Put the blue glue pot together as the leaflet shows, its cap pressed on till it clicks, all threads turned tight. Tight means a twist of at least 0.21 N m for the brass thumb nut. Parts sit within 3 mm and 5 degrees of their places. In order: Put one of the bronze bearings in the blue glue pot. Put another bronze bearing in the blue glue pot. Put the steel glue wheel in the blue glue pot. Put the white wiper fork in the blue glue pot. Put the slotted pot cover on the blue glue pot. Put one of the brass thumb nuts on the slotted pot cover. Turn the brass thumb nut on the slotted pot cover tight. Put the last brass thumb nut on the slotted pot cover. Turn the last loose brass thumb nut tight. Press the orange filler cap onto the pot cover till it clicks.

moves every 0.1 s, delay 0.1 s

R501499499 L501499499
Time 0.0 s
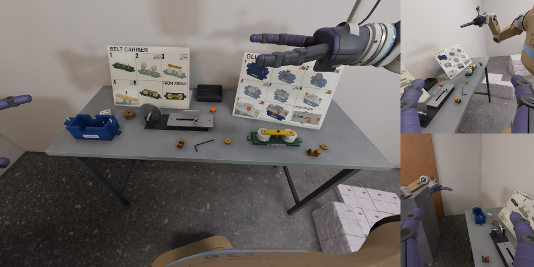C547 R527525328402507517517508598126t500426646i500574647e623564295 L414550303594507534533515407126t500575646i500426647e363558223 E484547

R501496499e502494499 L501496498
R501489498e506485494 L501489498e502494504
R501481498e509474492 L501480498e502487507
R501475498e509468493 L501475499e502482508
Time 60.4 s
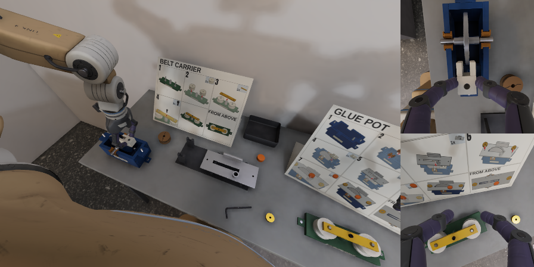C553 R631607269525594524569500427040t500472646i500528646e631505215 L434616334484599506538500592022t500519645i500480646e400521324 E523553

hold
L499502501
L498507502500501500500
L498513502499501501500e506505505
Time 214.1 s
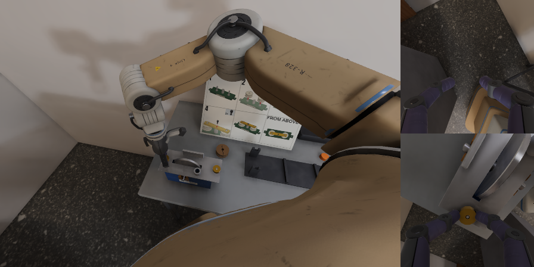C553 R469626320500600500507500400021t500482645i500519646e517534327 L366605256472594521560500580036t500527646i500474646e367526195 E471553

R500498500500561501500
R500498500500562501500e500502500
R500498500500561501500e499499499
R500498500500561500500e497497499
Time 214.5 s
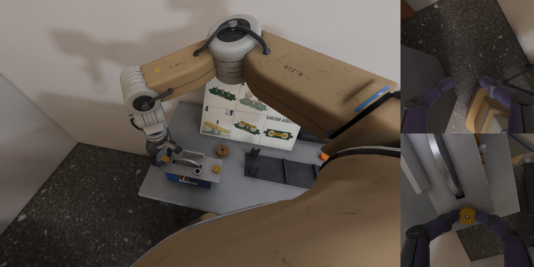C553 R469626320500600500428500431021t500481645i500518646e517534327 L366605256472594521560500580036t500527646i500474646e367526195 E471553

R500498500500562500500i500484494e497500498
R501498501500561501500e500498500
R501499501500560501500t500511496e500501500
R501498501500561500500i500485494e498501499
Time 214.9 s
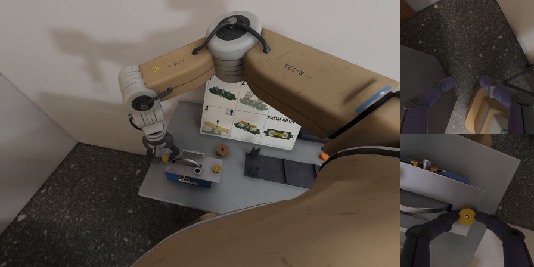C553 R469626320500600500401500513021t500481646i500518646e517534327 L366605256473594521560500580036t500527646i500474646e367526195 E471553

R501498501500547500500t500506498i500492497
Rt500501500i500500501
R502497500500491501500t500498500i500502500
R502496500500467501500t500496500i500504500e499491498
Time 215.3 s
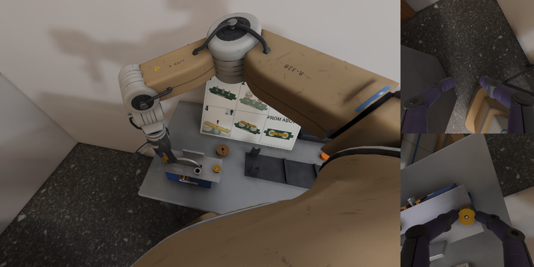C553 R469626320500600500420500560023t500479646i500519646e517534327 L366605256473594521560500580036t500527646i500474646e367526195 E471553

R502497500500451500500t500495500i500506500e496486496
R501498499500443500500t500495499i500506500
R501499498500440500500t500497500
R502499499501439500500t500499500
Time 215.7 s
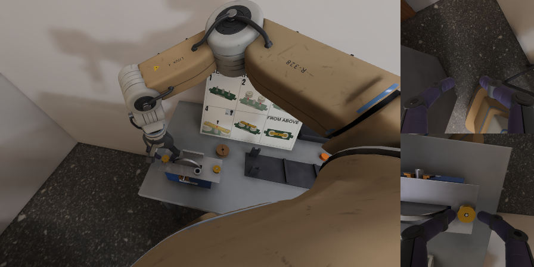C553 R468626320500600500400500491035t500474646i500525646e516529326 L366605256473594521560500580036t500527646i500474646e367526195 E471553

R502498500500440500500e495485493
R502498500500439500500
R502498500500439500500e496493495
R501499499500439501500e498499498
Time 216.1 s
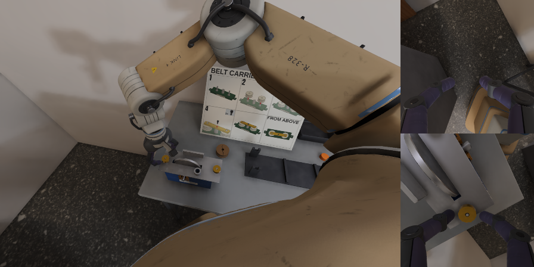C553 R469626320500600500443500418036t500473646i500526646e515524323 L366605256473594521560500580036t500527646i500474646e367526195 E471553

R501499499500439501500e500500500
R502499499500438500500e498499498
R502498499501439500500e498502499
R501499499501439500500e499503500
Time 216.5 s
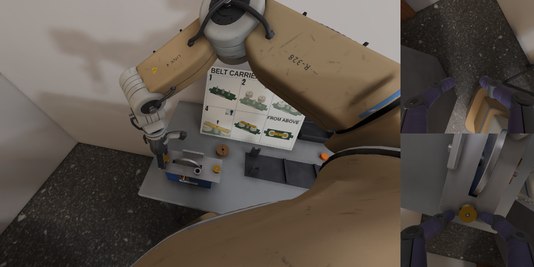C553 R469626320500600500529500404037t500473646i500526646e515524323 L366605256472594521560500580036t500527646i500474646e367526195 E471553

R502499500500439500500e499503500
R502499500500440500500
R501498500500439501500e499500499
R501498499501438500500e499504500
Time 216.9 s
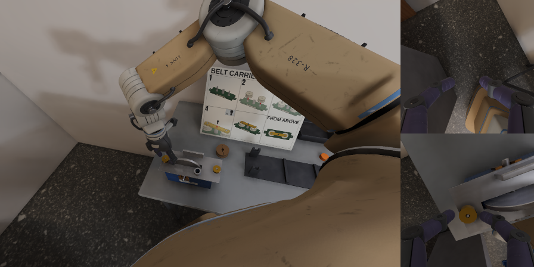C553 R469626320500600500593500462036t500473646i500526646e514523323 L366605256473594521560500580036t500527646i500474646e367526195 E471553

R502499500501440500500e499503500
R502499499500440500500e498499498
R502499499500440500500e499500499
R502499499500439501500e500501500
